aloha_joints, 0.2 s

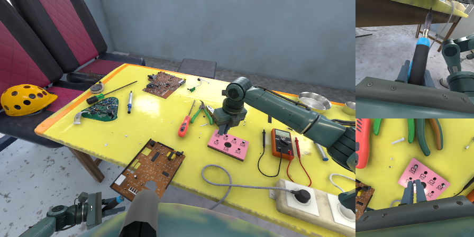R joints 51 45 -57 90 64 -91 28, 494 -267 669, 2 3 -100, 14 -99 -3, 8. L joints 12 34 -46 52 135 -62 -130, 357 173 466, 15 -93 -34, -99 -16 -1, 26. Torso joints 236. Base. Head -10 45. Camera 109 -14 1166, 70 -12 -71, -17 -99 0
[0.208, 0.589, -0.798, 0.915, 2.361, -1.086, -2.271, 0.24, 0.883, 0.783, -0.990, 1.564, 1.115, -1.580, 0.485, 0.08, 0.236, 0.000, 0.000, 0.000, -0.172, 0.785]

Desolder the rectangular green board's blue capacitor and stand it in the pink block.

[0.208, 0.590, -0.798, 0.917, 2.361, -1.085, -2.269, 0.00, 0.895, 0.806, -0.976, 1.494, 1.132, -1.566, 0.385, 0.00, 0.236, 0.000, 0.000, 0.000, -0.172, 0.785]
